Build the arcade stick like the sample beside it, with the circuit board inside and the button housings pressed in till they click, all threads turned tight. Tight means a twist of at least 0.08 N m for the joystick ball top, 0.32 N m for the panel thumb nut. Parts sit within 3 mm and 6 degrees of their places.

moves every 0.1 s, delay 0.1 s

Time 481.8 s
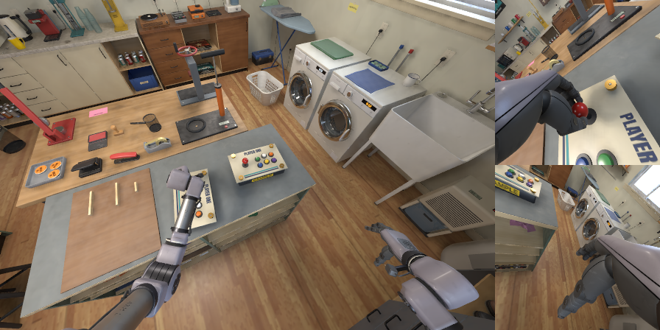C557 R616664271500600500519500598096t515488623i526605624m505606625r484606622l460602603e624604166 L427686347499600499529500404027t515474624i522432625m505432624r489460561l473462555e430649242 E511557

L500499500500552499500i499510498r500499497l500499498
L500499501500552499500
L500500501500553499500
L500500501500552499500r500499499l500499498
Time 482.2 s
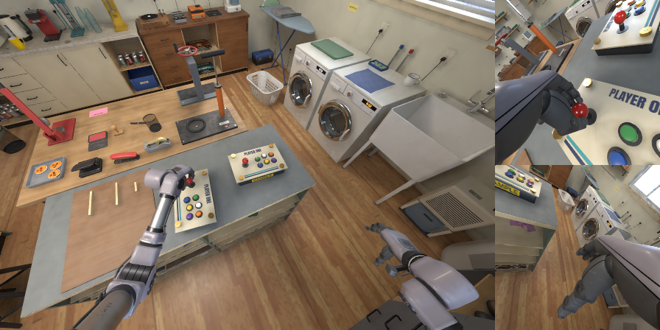C557 R616664271500600500519500598096t515488623i526605624m505606625r484606622l460602603e624604166 L427686346499600499455499411027t515474624i522432625m505432625r488459557l473462553e414644247 E511557

L500500501500551499500
L500500501500553499500
L500500501499553499500r500499499l500499499
L501500501499550499500
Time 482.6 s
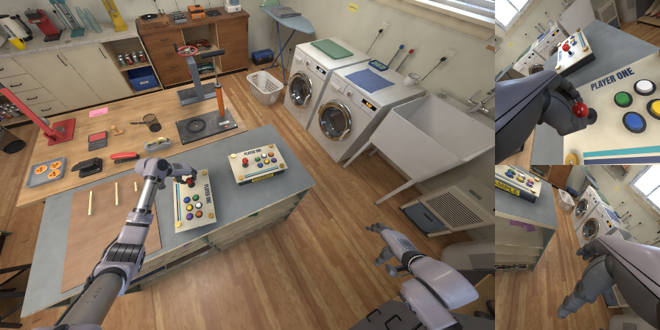C557 R616664271500600500520500598096t515488623i526605624m505606625r484606622l460602603e624604166 L426686347498600500410499457027t515474624i522432625m505432625r488458557l472461551e412637259 E511557

L501500501499542499500
L501500500499531499500
L502500500499527500500
L502500500499524500500
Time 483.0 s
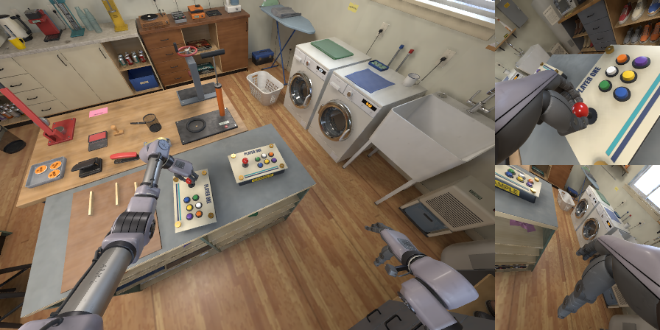C557 R616664271500600500520500598096t515488623i526605624m505606625r484606622l460602603e624604166 L426686347500600501401500516027t516474624i522432625m505433625r488457556l472460551e420624277 E511557

L502500500499517500500
L502500499500508500500
L502500499
hold
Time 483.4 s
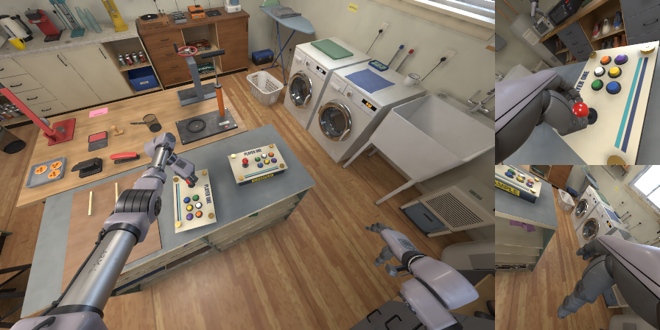C557 R616664271500600500520500598096t515488623i526605624m505606625r484606622l460602603e624604166 L426686347500600501408500539027t516474624i522432626m505433625r488457556l472460551e426612287 E511557

hold
L501500500499499500500t500484496i499509498m500506498
L501500500499498500500t500493498i500504499m500502499
L501499500500497500500t500501500i500499500m500499500
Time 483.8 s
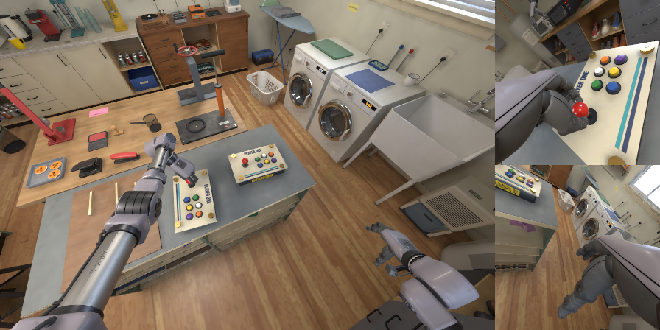C557 R616664271500600500520500598096t515488623i526605624m505606625r484606622l460602603e624604166 L427686347500600500408500539027t516474624i522432626m505433625r488457556l472460551e426612287 E511557

L501499500500495500500
L500499501500484500500i500499500m500499500
L500499501500472500500t501500500i500499500m500499500
L499501498500466499500t500502500i500498500m500497500
